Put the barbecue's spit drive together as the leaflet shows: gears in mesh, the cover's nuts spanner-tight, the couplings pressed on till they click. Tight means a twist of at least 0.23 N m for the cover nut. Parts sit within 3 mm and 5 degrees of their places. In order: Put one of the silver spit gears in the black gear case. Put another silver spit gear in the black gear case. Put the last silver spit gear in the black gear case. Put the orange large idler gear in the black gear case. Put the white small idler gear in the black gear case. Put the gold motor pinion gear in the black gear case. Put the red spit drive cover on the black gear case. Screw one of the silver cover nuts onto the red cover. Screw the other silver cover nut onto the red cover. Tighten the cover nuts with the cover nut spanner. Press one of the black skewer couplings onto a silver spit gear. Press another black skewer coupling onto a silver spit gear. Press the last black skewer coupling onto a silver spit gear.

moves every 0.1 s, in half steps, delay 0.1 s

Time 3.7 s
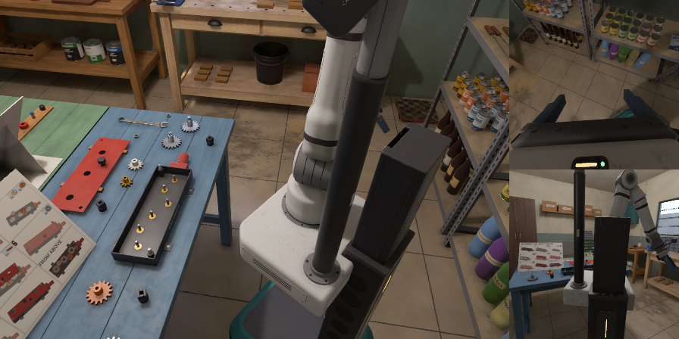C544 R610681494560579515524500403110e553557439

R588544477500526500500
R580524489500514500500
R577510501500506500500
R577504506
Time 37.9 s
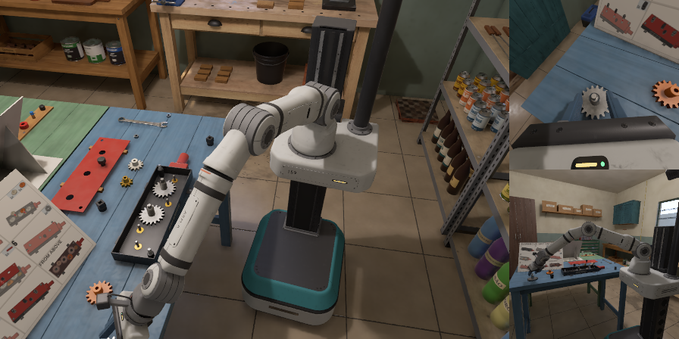C544 R418715325437573473461500592044e498624407

R495522497
hold
hold
R500498500501500503465
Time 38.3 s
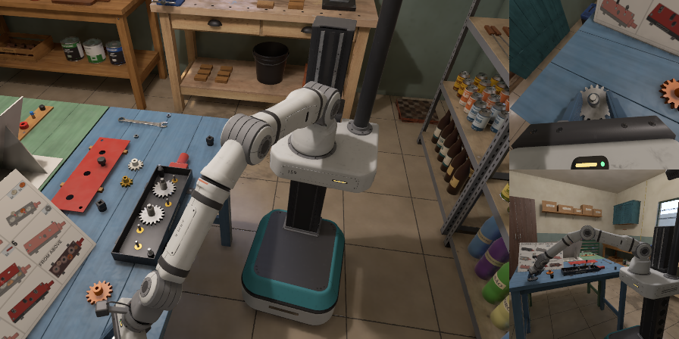C544 R416719325437573473461500592044e497627407

hold
R500500500500500500500
hold
hold
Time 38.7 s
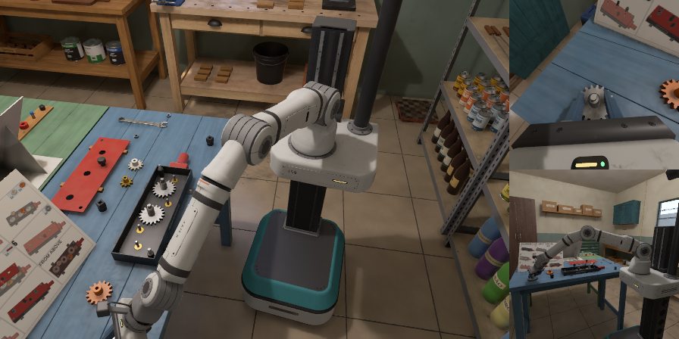C544 R416719325436572473461500592027e498627407

hold
hold
hold
R506478506
R510454511
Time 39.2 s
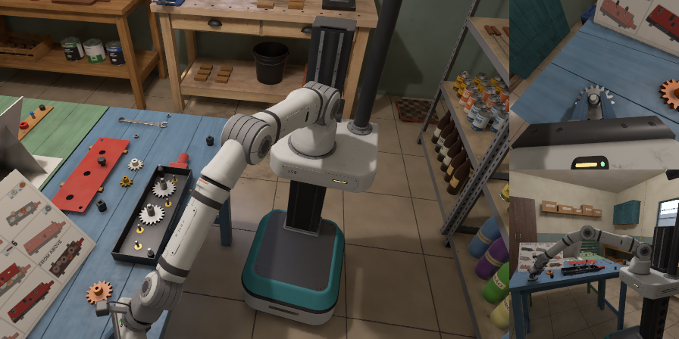C544 R417718325437572473461500592021e498626407

R515424517
R516416527
R512422548500504500500
R506442573500508500500
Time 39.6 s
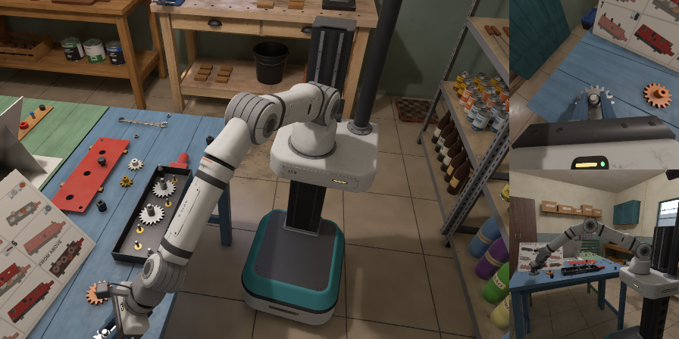C544 R419703331436572473462500592021e501611412

R499466594500510500500
R495486608501512498500
R492498618501514498500
R492500618500516500500
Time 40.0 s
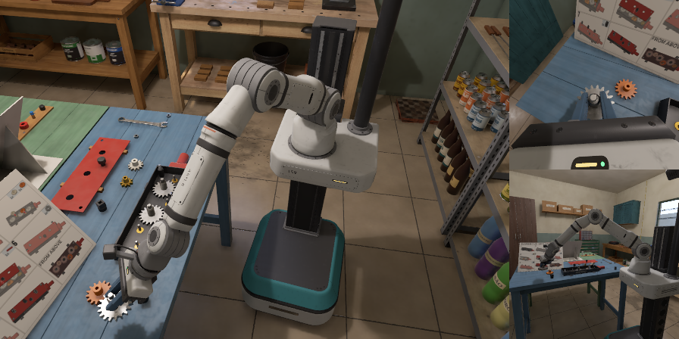C544 R419699351435573478469500595021e501598421

R493500616502516501500
R493500616502516501500
R493500616500514500500
R492502618500514500500
